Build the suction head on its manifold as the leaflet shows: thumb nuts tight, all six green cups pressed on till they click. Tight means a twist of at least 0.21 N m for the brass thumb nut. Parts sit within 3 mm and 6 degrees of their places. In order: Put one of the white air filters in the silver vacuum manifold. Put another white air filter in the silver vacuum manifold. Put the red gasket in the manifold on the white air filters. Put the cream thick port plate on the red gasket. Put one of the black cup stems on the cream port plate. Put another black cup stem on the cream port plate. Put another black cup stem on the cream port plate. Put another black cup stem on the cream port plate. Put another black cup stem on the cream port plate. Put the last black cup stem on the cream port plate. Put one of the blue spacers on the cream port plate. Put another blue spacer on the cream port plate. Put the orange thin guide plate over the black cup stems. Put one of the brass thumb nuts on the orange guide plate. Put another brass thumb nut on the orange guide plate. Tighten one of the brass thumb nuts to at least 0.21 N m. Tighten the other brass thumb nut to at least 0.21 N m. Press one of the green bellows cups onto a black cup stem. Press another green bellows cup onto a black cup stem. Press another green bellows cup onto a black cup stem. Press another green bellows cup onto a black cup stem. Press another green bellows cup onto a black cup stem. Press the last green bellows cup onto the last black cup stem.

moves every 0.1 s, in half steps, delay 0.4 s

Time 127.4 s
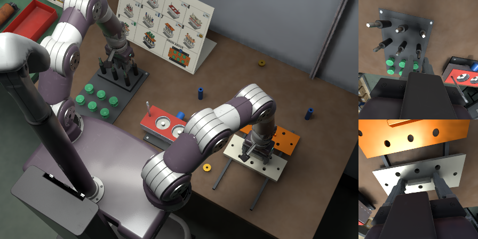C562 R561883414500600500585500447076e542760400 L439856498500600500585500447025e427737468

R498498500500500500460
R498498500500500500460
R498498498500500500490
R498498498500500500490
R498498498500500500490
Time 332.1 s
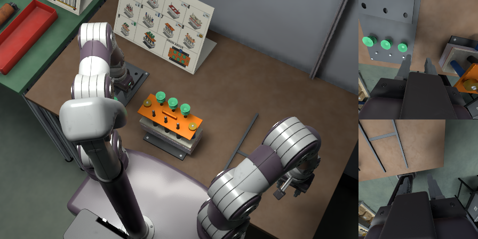C562 R576833366500600499585500447046e552712350 L437862472500600499585499447039e437742443

L489512502502500500500
hold
L500498498
hold
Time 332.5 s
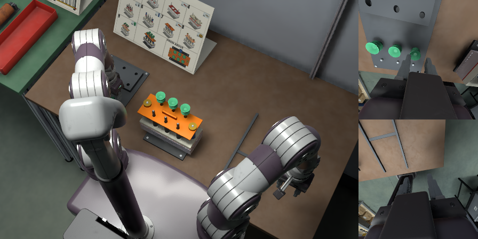C562 R576833366500600499585500447046e552712350 L427874476500600499585500447039e430754448

hold
hold
hold
hold
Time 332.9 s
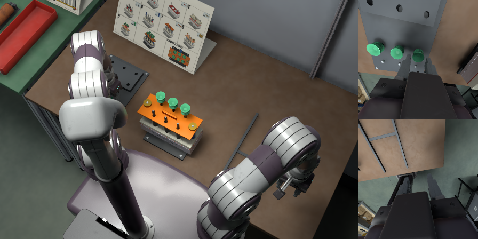C562 R576833366500600499585500447046e552712350 L425876477500600500585500447039e429756448

L501498496
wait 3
L502506500500500500506
L502516500
L500528498
L500534498
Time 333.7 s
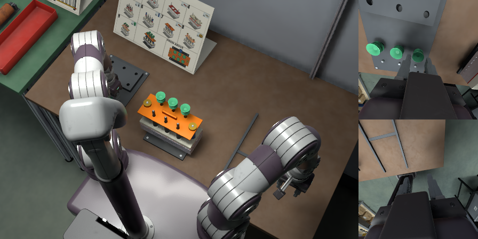C562 R576833366500600499585500447046e552712350 L425876477500600500585500447039e429756448

L500530498
L500520498
L500510498
hold
